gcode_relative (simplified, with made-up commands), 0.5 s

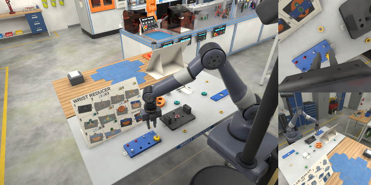R 356 410 85, 0 -1 -100, -26 -97 1, 26. Base. Camera -292 804 834, 74 -38 -56, -51 -86 -8

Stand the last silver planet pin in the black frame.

G91 G1 X-27.9 Y109.4 Z-7.9 A0.0 B-0.1 C0.0 S25.7
